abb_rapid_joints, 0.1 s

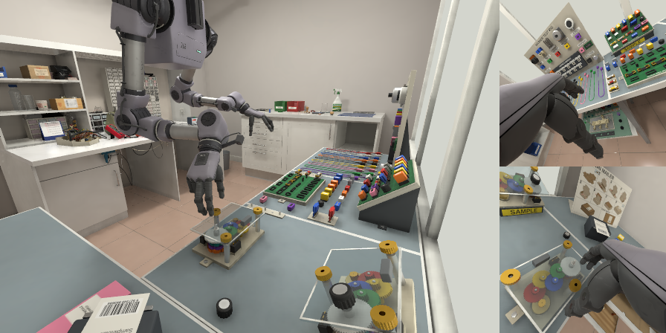R joints -21 -4 110 -40 -83 95, 286 -358 110, 12 1 -99, -3 -100 -2, 80, tips 15 -2 124, 25 93 125, 5 91 125, -11 40 66, -27 38 59. L joints -46 20 133 -4 -36 23, 290 320 189, 24 0 -97, -97 0 -24, 96, tips 15 12 123, 26 -105 124, 5 -106 125, -16 -106 122, -40 -102 103. Torso joints 575. Base. Camera 503 -867 391, -22 92 -31, 97 22 -1
T_ROB_R: MoveAbsJ [-21.3,-3.9,109.5,-40.0,-83.5,95.5], vmax, fine, tool0;
T_ROB_R: g_MoveTo 79.6;
T_ROB_R: Set_thumb [14.9,-2.4,124.5];
T_ROB_R: Set_index [24.7,93.3,125.2];
T_ROB_R: Set_middle [5.0,91.1,125.0];
T_ROB_R: Set_ring [-11.3,40.3,66.1];
T_ROB_R: Set_little [-27.1,37.8,59.2];
T_ROB_L: MoveAbsJ [-46.3,20.3,132.6,-4.2,-35.8,23.3], vmax, fine, tool0;
T_ROB_L: g_MoveTo 96.0;
T_ROB_L: Set_thumb [15.0,12.0,123.1];
T_ROB_L: Set_index [25.9,-105.4,124.4];
T_ROB_L: Set_middle [5.0,-106.2,125.3];
T_ROB_L: Set_ring [-16.1,-106.3,121.7];
T_ROB_L: Set_little [-39.7,-102.0,103.2];
Set_torso [575.0];
Set_base [0.0,0.0,0.0];

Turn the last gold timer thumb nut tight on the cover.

T_ROB_R: MoveAbsJ [-17.6,-4.1,107.0,-40.6,-89.0,91.4], vmax, fine, tool0;
T_ROB_R: g_MoveTo 61.5;
T_ROB_R: Set_thumb [14.9,8.6,124.4];
T_ROB_R: Set_index [23.7,83.3,125.3];
T_ROB_R: Set_middle [5.0,80.2,125.0];
T_ROB_R: Set_ring [-11.5,39.8,65.5];
T_ROB_R: Set_little [-27.3,37.5,59.0];
T_ROB_L: MoveAbsJ [-46.3,20.4,132.6,-4.1,-35.8,23.3], vmax, fine, tool0;
Set_base [0.1,0.0,0.0];
